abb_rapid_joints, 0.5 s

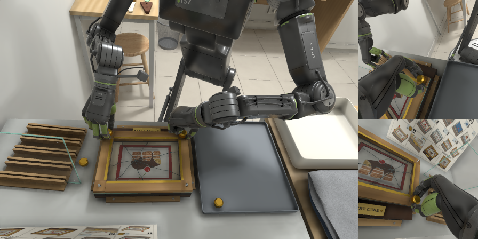R joints 22 24 -35 114 15 -84 33, 467 -122 860, -1 0 -100, 99 15 -1, 20, tips 15 29 125, 24 63 125, 6 65 125, -10 40 66, -21 39 60. L joints 37 37 -51 105 82 -78 -54, 369 85 860, 0 -1 -100, 25 97 -1, 22, tips 15 -29 124, 24 -66 126, 7 -65 125, -10 -40 66, -22 -39 59. Torso joints 457. Base. Camera 828 210 1452, -64 -20 -75, -39 92 9
T_ROB_R: MoveAbsJ [22.0,24.4,-35.1,113.7,14.9,-84.0,33.0], vmax, fine, tool0;
T_ROB_R: g_MoveTo 20.4;
T_ROB_R: Set_thumb [14.9,28.9,124.5];
T_ROB_R: Set_index [24.1,63.4,125.4];
T_ROB_R: Set_middle [6.4,65.2,125.4];
T_ROB_R: Set_ring [-9.5,40.3,65.6];
T_ROB_R: Set_little [-20.9,38.6,60.0];
T_ROB_L: MoveAbsJ [37.5,36.8,-50.9,105.4,81.6,-77.9,-54.3], vmax, fine, tool0;
T_ROB_L: g_MoveTo 21.8;
T_ROB_L: Set_thumb [15.3,-28.6,124.2];
T_ROB_L: Set_index [24.0,-65.5,125.6];
T_ROB_L: Set_middle [6.6,-65.4,125.3];
T_ROB_L: Set_ring [-9.7,-40.1,65.5];
T_ROB_L: Set_little [-21.5,-39.0,59.3];
Set_torso [457.0];
Set_base [0.0,0.0,0.0];

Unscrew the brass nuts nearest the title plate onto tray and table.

T_ROB_R: MoveAbsJ [27.9,33.4,-36.8,107.0,45.1,-70.7,-0.4], vmax, fine, tool0;
T_ROB_R: g_MoveTo 2.9;
T_ROB_R: Set_thumb [15.8,37.3,121.7];
T_ROB_R: Set_index [23.1,59.9,124.3];
T_ROB_R: Set_middle [6.4,60.9,123.4];
T_ROB_R: Set_ring [-9.5,40.3,62.7];
T_ROB_R: Set_little [-20.9,38.6,57.1];
T_ROB_L: MoveAbsJ [27.6,41.0,-46.8,118.3,59.6,-67.3,-16.8], vmax, fine, tool0;
T_ROB_L: g_MoveTo 3.5;
T_ROB_L: Set_thumb [16.2,-36.9,121.8];
T_ROB_L: Set_index [23.0,-58.9,123.7];
T_ROB_L: Set_middle [5.7,-59.5,123.4];
T_ROB_L: Set_ring [-9.7,-40.2,63.7];
T_ROB_L: Set_little [-21.0,-39.2,57.5];
Set_base [0.1,0.0,0.0];
